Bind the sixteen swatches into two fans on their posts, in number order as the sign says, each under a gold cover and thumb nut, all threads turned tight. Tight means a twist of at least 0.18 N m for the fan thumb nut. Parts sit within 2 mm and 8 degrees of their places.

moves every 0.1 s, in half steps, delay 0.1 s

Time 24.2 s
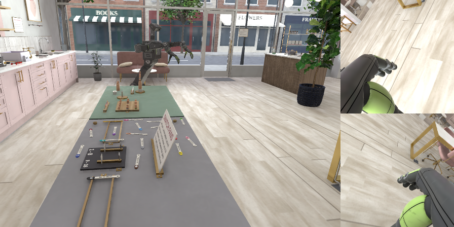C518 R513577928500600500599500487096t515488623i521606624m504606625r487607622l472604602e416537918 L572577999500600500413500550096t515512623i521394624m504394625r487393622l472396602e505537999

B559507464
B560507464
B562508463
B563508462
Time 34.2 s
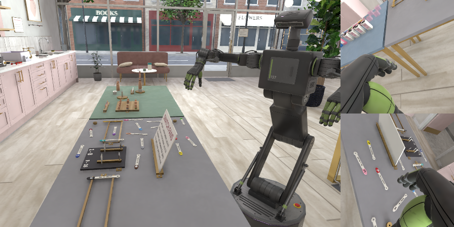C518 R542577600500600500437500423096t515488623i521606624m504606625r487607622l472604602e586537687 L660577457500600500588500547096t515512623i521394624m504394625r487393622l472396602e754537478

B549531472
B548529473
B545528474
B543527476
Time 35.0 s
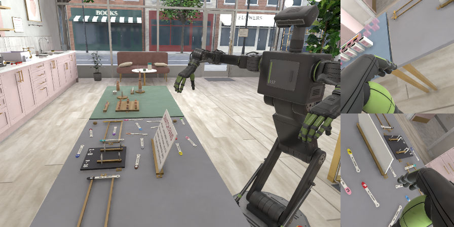C518 R528577580500600500426500433096t515488623i521606624m504606625r487607622l472604602e584537660 L622577421500600500594500533096t515512623i521394624m504394625r487393622l472396602e720537429

B530519483
B527517485
B524515486
B521514488
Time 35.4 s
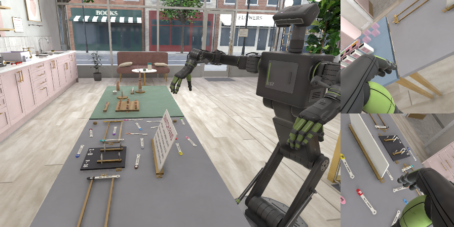C518 R522577573500600500422500437096t515488623i521606624m504606625r487607622l472604602e583537651 L609577410500600500596500529096t515512623i521394624m504394625r487393622l472396602e707537414

B519512489
B516510491
B513508493
B510506495
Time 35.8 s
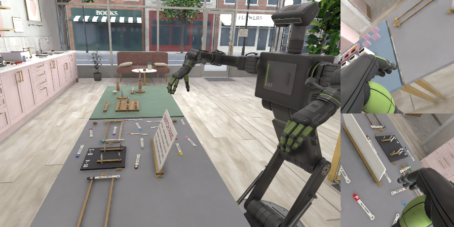C518 R519577570500600500421500439096t515488623i521606624m504606625r487607622l472604602e582537646 L600577404500600500597500526096t515512623i521394624m504394625r487393622l472396602e700537405

B507504496
B503502498
hold
hold
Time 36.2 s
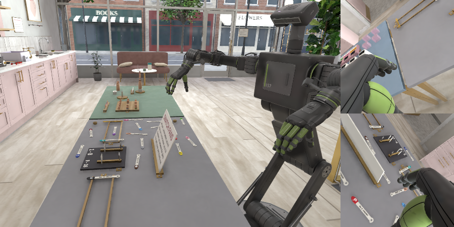C518 R518577568500600500420500440096t515488623i521606624m504606625r487607622l472604602e582537645 L598577402500600500597500525096t515512623i521394624m504394625r487393622l472396602e697537403

Rm500499500
Ri498500500m500488501r500494501l500499500
Ri496500500m500457488r500467498l502482507
Ri495500500m501443464r502439474l505451500
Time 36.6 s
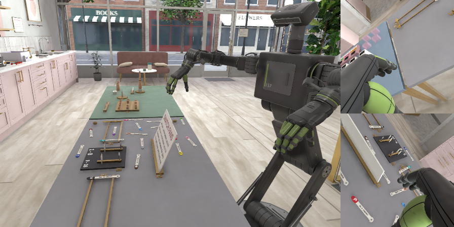C518 R518577569500600500420500440096t515488623i520606624m504597626r487601622l472602603e581537645 L598577402500600500597500525096t515512623i521394624m504394625r487393622l472396602e697537403

Rm502459455r502447453l507439474
Ri498500500m502483468r504473453l505459452
Rm501496487l503487463
Rm500498493r500499492l500500483
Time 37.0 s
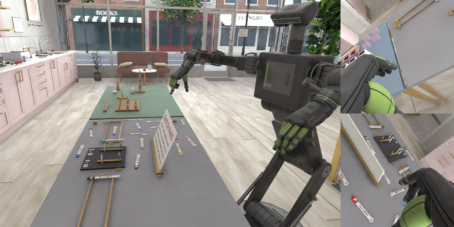C518 R518577569500600500420500440072t515488623i516605624m506544580r490540573l479538569e581537645 L598577402500600500597500525096t515512623i521394624m504394625r487393622l472396602e697537403

Rr500500498
R498502502500504500500t500510501i500490501m500500497r500501496l500501497
R494510506500510500500t500512502i500489502
R486522509500520500500t500513500i500487499r500500498
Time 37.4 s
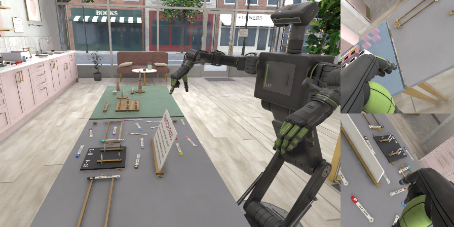C518 R517577569500600500419500442062t515494624i515598625m506543575r490540567l478539560e581537645 L598577402500600500597500525096t515512623i521394624m504394625r487393622l472396602e697537403

R475538515500534500500t500510496i500487491l501500500
R463554521500546500500t500511489i500487485
R457566524500556500500t501512483i501490485
R453572526500562502500t501510486i501491491
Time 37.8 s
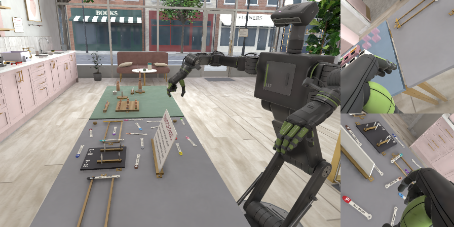C518 R511587573501600500406501466037t516510617i516580613m506544574r490540566l479539560e578539642 L598577402500600500597500525096t515512623i521394624m504394625r487393622l472396602e697537403

R451574528500564502500t501512492i501490497
R451574528500564500500t500510498i501488500
R451574528500564500500t501511500i501495500
R451576528500564502500i501495500
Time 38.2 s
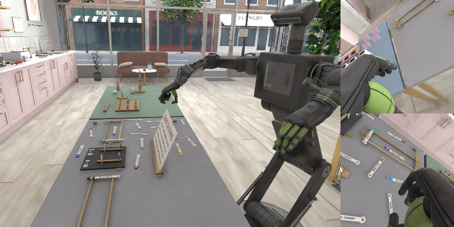C518 R500603578501600500401501513016t517524606i517567608m506544574r490540566l479539560e569543635 L598577402500600500597500525096t515512623i521394624m504394625r487393622l472396602e697537403

R451574528500564502500t501505500e450526446
R451574528500564500500t500497499i501493498m500500499r500500499l500500499e448526438
R449572528500566500500t500496500i500499500m501500500
R455570526500562500500t500500499i500497499m500500499
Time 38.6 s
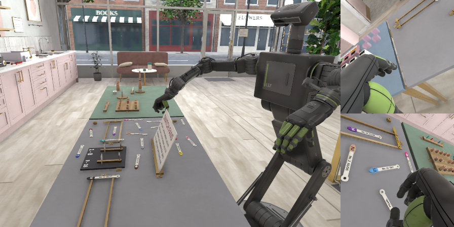C518 R489620585501600500418501557010t518528606i518562607m506544574r490540566l479539559e558549622 L598577402500600500597500525096t515512623i521394624m504394625r487393622l472396602e697537403

R461562523500554502500t500511496i501491496m500500498r500500498l500500498
R469548519500542502500t500501500i500499500m499500500r500500501l500500501
R479532515500530500500t500500501i499504502r500500501
R488518510500518500500m500500502
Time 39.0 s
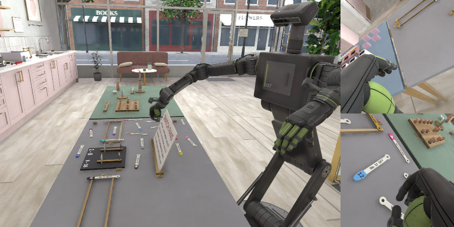C518 R480633589500600500444500583004t518532605i519559606m506543573r490540565l478539559e552556610 L598577402500600500597500525096t515512623i521394624m504394625r487393622l472396602e698537403

hold
hold
Ri500501500
hold
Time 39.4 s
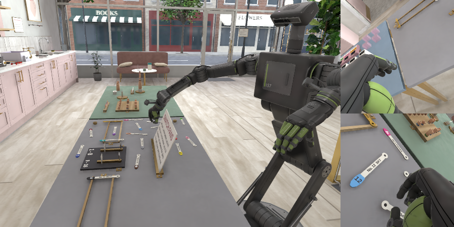C518 R479634590500600500448500585008t518531606i518563608m506543574r490540566l478539560e552557609 L598577402500600500597500525096t515512623i521394624m504394625r487393622l472396602e698537403

hold
R504504502
R508510506
R512520510500502500500
R514526511
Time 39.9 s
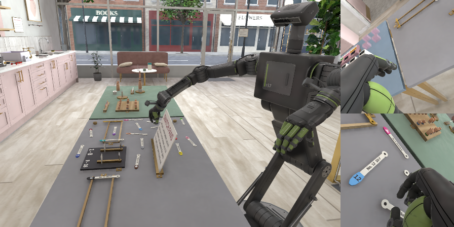C518 R481637591500600500448500586008t518531606i518564608m506543574r490540566l478539560e552558609 L598577402500600500597500525096t515512623i521394624m504394625r487393622l472396602e698537403

R510528508
R508526504
R504520502
R502514502
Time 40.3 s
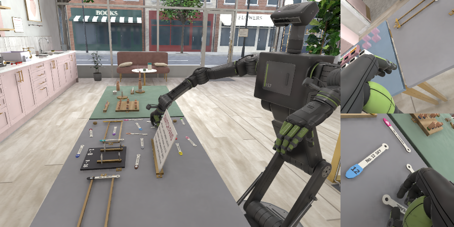C518 R482643592500600500449500586008t518531606i518564608m506543574r490540566l478539560e553561609 L598577402500600500597500525096t515512623i521394624m504394625r487393622l472396602e698537403

R502508500
R502504500
R502504500
hold
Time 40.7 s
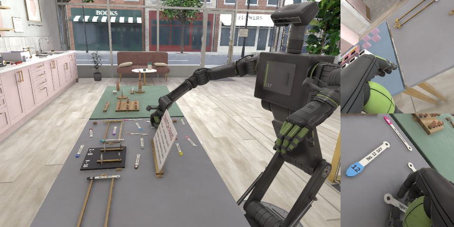C518 R482643592500600500449500586008t518531606i518563607m506543574r490540566l478539560e553562608 L598577402500600500597500525096t515512623i521394624m504394625r487393622l472396602e697537403

Rt500505500i500496501
R502504500
Ri500496501
Ri500496500
Ri501496500
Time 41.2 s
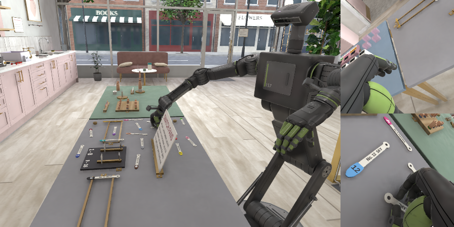C518 R482643592500600500449500586001t518535606i518560607m506543574r490540566l478539560e553562608 L598577402500600500597500525096t515512623i521394624m504394625r487393622l472396602e697537403

Ri500498501
Rt500499499i500499500m500500499r500500499l501500499
Rt500500499i500499499m500500497r500500497l501500497
Rt500502499i500497499
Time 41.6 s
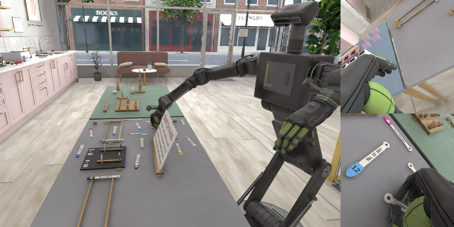C518 R482643592500600500449500586001t517535606i518558607m506543574r490540565l479539559e553562608 L598577402500600500597500525096t515512623i521394624m504394625r487393622l472396602e697537403

Rm500500497r500500497l500500497
Rm500500497r500500497
Rm500500497l500500498
Rm500500497r500501498l500501498
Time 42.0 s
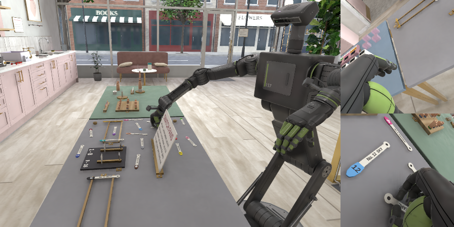C518 R482643592500600500449500586001t517535606i518558607m506544570r490540561l479539556e553562608 L598577402500600500597500525096t515512623i521394624m504394625r487393622l472396602e697537403

hold
R504500500
R504498500
hold
hold
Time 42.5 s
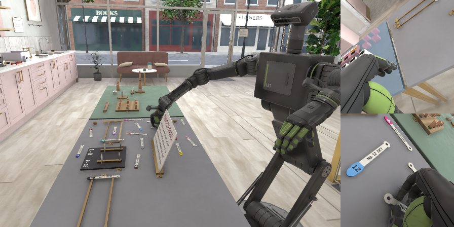C518 R482643592500600500449500586001t517535606i518558607m506543567r490541560l478540554e553561608 L598577402500600500597500525096t515512623i521394624m504394625r487393622l472396602e697537403

Rr500501499
hold
R502494500
R502488500
R500474500e498482506
R500460498500496500500
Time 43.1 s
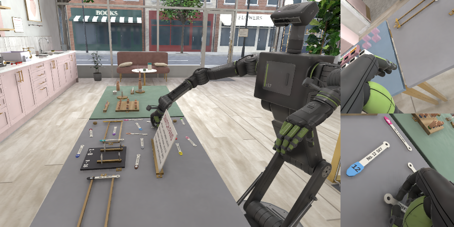C518 R482642592500600500449500586001t517535606i518558607m506543567r490542559l478540554e553560609 L598577402500600500597500525096t515512623i521394624m504394625r487393622l472396602e698537403

R505446486500486500500
R507436474500476500500
R510430456500462500500
R512428440500450500500
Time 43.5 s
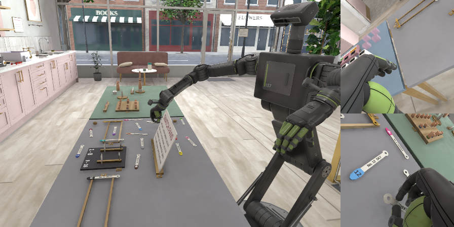C518 R483630588500600500438500578001t517535606i518558607m506543567r490542559l478540554e554554615 L598577402500600500597500525096t515512623i521394624m504394625r487393622l472396602e698537403

R515426432500442500500
R517426429500440500500
R517426427500438500500e505468516
R517428427500436500500e504468512
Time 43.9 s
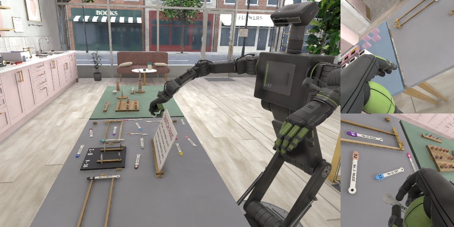C518 R486615573500600500411500545001t517535606i518558607m506543567r490542559l478540554e556547620 L598577402500600500597500525096t515512623i521394624m504394625r487393622l472396602e698537403

R515428428500436500500
R515428428500438500500
R514434434498444500500
R512444444498452500500
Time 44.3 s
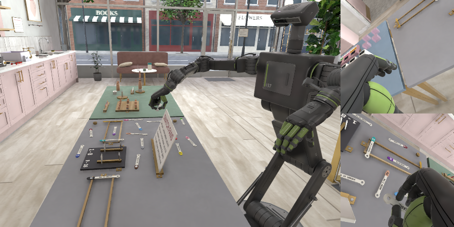C518 R489600557500600500400500500001t517535606i518558607m506543567r490542559l478540554e556542621 L598577402500600500597500525096t515512623i521394624m504394625r487393622l472396602e697537403

R509460460500466500500
R507474476500478500500
R504488490
hold
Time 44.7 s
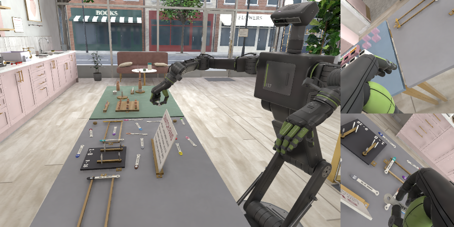C518 R490592549500600500403500477001t517535606i518558607m506543567r490542559l478540554e555541620 L598577402500600500597500525096t515512623i521394624m504394625r487393622l472396602e697537403

hold
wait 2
R500500502
hold
hold
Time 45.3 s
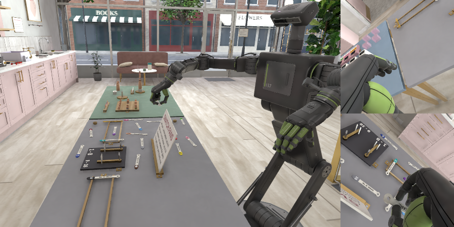C518 R490593549500600500403500477001t517535606i518558607m506543567r490542559l478540554e555541620 L598577402500600500597500525096t515512623i521394624m504394625r487393622l472396602e698537403

R502498502
hold
B501500500
B503495502
B508486507
B514475512
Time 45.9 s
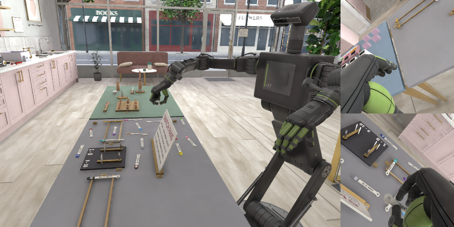C518 R489592549500600500403500477001t517535606i518558607m506543567r490542559l478540554e552541620 L598577402500600500597500525096t515512623i521394624m504394625r487393622l472396602e696537405

B520466517
B525458521
B529452524
R500498498500498500500 B533446527
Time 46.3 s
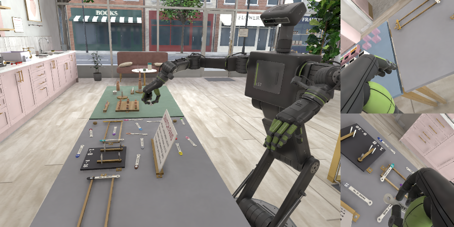C518 R473593550500600500404500472001t517535606i518558607m506543567r490542559l478540554e531541625 L589577410500600500595500530096t515512623i521394624m504394625r487393622l472396602e686537418

B534444528
B534443529
B534445528
B532447527
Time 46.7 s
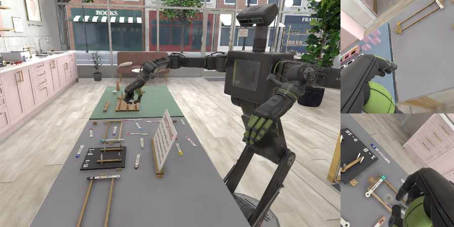C518 R448593550500600500407500463001t517535606i518558607m506543567r490542559l478540554e499541629 L575577419500600500592500538096t515512623i521394624m504394625r487393622l472396602e672537437

B530451524
B525457521
B521465518
B516473514
